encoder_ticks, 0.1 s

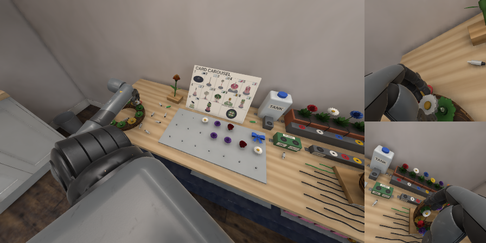R joints 30 79 2 127 74 -93 43, 520 -312 419, 0 0 -100, 100 0 0, 96, tips 17 -13 122, 29 106 123, 6 107 125, -18 107 121. L joints -24 48 33 91 41 -58 21, 336 738 93, 0 0 -100, -70 -71 0, 35, tips 17 -22 123, 26 -73 125, 6 -74 124, -13 -42 57. Torso joints 718. Base. Head 45 50. Camera 105 55 649, 46 46 -77, 71 -71 0
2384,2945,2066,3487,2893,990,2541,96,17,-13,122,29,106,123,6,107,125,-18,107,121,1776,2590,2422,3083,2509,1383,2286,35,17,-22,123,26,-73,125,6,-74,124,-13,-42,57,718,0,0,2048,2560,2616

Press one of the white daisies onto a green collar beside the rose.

2385,2945,2066,3487,2893,990,2541,96,17,-13,122,29,106,124,6,107,125,-18,107,121,1776,2590,2421,3084,2507,1382,2287,20,18,-36,120,25,-67,124,6,-66,122,-13,-41,58,718,0,0,2048,2559,2616
